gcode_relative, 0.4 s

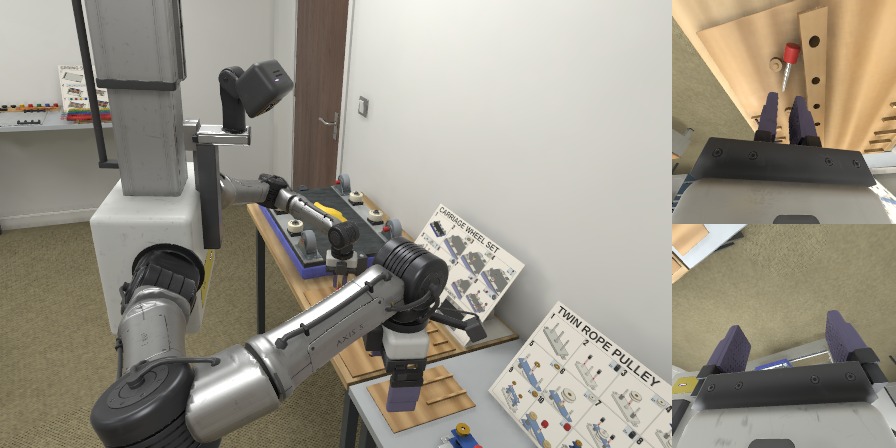R 407 -448 438, 0 0 -100, 0 -100 0, 94. L 451 299 77, 0 0 -100, 99 -13 0, 18. Base. Camera 233 -927 932, 14 88 -46, 99 -12 7

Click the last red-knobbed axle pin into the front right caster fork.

T2 G91 G1 X-1.5 Y-7.2 Z-29.5 A0.0 B0.0 C0.4 S17.6
